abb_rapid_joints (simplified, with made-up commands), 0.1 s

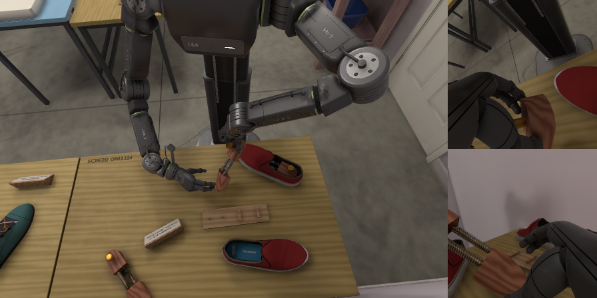R joints 18 20 -40 71 -64 49 134, 437 18 88, -35 79 -51, 77 55 33, 70, tips 12 -2 104, 20 81 105, 5 81 105, -8 34 55, -18 33 50. L joints 96 37 -124 123 93 -49 -67, 346 101 182, 32 12 -94, 76 57 32, 41, tips 12 -11 105, 21 -65 105, 4 -64 105, -8 -36 47, -18 -35 43. Torso joints 853. Base. Camera 772 163 918, -48 -11 -87, -17 99 -4
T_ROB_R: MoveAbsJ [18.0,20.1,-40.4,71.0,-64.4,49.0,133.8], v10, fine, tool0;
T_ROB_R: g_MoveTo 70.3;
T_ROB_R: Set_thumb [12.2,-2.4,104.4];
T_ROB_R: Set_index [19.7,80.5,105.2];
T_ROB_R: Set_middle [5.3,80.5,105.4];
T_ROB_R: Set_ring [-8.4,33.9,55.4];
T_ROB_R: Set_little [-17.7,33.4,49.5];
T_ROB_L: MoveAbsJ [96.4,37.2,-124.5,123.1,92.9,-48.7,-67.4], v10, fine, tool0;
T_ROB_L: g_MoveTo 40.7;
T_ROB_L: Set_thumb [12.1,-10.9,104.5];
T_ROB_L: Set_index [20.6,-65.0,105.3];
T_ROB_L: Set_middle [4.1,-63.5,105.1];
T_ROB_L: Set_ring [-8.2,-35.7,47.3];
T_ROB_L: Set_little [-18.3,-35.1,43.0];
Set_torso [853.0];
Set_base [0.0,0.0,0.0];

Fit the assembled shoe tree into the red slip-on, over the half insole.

T_ROB_R: MoveAbsJ [17.7,28.5,-37.8,78.1,-61.5,52.0,138.0], v400, fine, tool0;
T_ROB_R: Set_thumb [12.3,-2.6,104.5];
T_ROB_R: Set_index [20.4,81.1,105.1];
T_ROB_R: Set_middle [5.2,80.3,105.4];
T_ROB_R: Set_ring [-8.5,33.3,54.8];
T_ROB_R: Set_little [-17.5,33.3,49.6];
T_ROB_L: MoveAbsJ [99.0,39.3,-122.0,123.8,92.5,-48.6,-59.1], v200, fine, tool0;
T_ROB_L: g_MoveTo 26.3;
T_ROB_L: Set_thumb [15.4,-46.6,93.4];
T_ROB_L: Set_index [18.1,-44.9,100.3];
T_ROB_L: Set_middle [4.3,-45.9,98.8];
T_ROB_L: Set_ring [-8.3,-34.9,48.0];
T_ROB_L: Set_little [-18.1,-35.2,43.1];
